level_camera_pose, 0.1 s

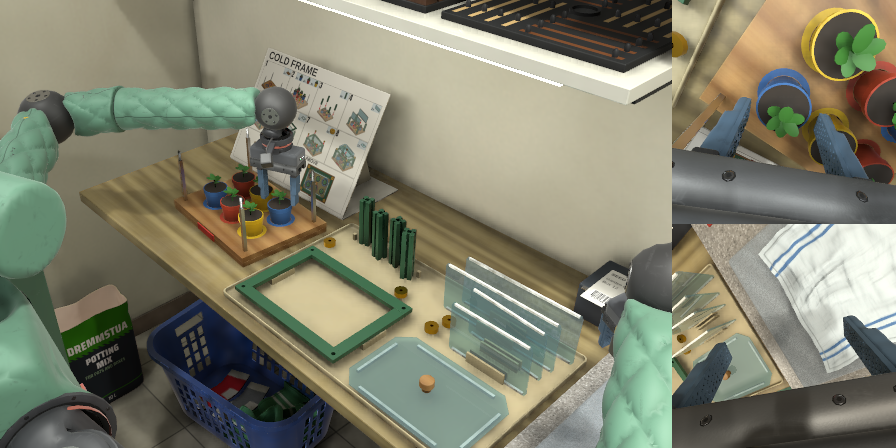R 379 673 675, 15 94 31, 39 23 -89, 110. L -127 836 1387, 0 100 0, -92 0 40, 63. Base. Camera 920, 0 55 84, 100 0 0
R595668419515594531539523411110 L468709597500600500408500540063 B500500500

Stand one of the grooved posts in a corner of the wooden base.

L469696596
